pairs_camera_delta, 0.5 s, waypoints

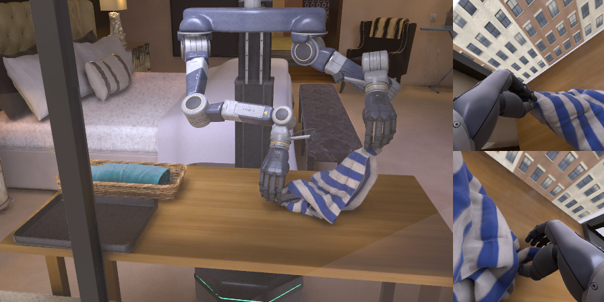R 160 132 1262, 1 93 36, -32 35 -88, 48, tips 15 15 124, 21 78 125, 4 78 125, -13 79 122, -27 81 109. L 388 -18 1121, 0 96 28, 14 -28 95, 0, tips 14 -40 124, 24 -48 125, 4 -50 126, -13 -47 121, -28 -49 109. Base. Camera 617, -1 -93 -36

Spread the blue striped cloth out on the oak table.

R: position x=+0 y=+0 z=+0 grip=-17 thumb thumb_x=+0 thumb_y=+8 thumb_z=+0 index index_x=+0 index_y=-10 index_z=+0 middle middle_x=+0 middle_y=-10 middle_z=+0 ring ring_x=+0 ring_y=-11 ring_z=+0 little little_x=+0 little_y=-8 little_z=+0 | L: position x=+0 y=+0 z=+0 thumb thumb_x=+4 thumb_y=-29 thumb_z=-14 index index_x=-5 index_y=+15 index_z=-8 middle middle_x=+0 middle_y=+9 middle_z=-5 ring ring_x=+0 ring_y=+0 ring_z=+0 little little_x=+1 little_y=+0 little_z=+0
